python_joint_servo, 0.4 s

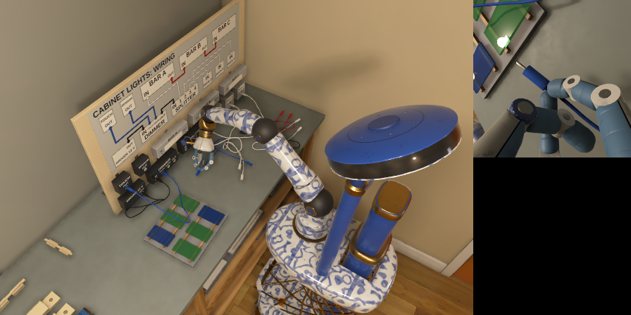R joints 6 46 -4 70 35 83 55, 589 60 73, -16 56 -82, 22 -79 -58, 12, tips 0 28 100, 6 0 142, -7 0 142. Torso joints 477. Base. Camera -136 831 1360, 37 -54 -76, -83 -56 0
arm.servo_j([0.096, 0.802, -0.074, 1.218, 0.610, 1.444, 0.960])
arm.gripper.move(0.012)
arm.move_thumb(0.000, 0.028, 0.100)
arm.move_index(0.006, 0.000, 0.142)
arm.move_middle(-0.007, 0.000, 0.142)
torso.move(0.477)
base.move(0.000, 0.000, 0.000)

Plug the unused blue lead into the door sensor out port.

arm.servo_j([0.080, 0.784, -0.070, 1.243, 0.614, 1.429, 0.972])
arm.move_index(-0.008, -0.003, 0.132)
arm.move_middle(0.005, -0.001, 0.135)
